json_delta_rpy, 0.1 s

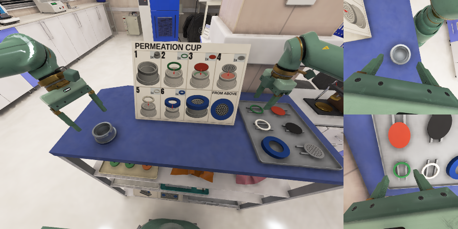R 595 -359 961, -1 0 -100, -99 -13 1, 67. L 424 301 995, -18 -38 -91, -90 43 0, 90. Base. Camera 172 5 1308, 67 5 -74, 7 -100 0

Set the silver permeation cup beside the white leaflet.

{"left": {"position": {"x": -0.9, "y": -2.8, "z": -8.0}}}
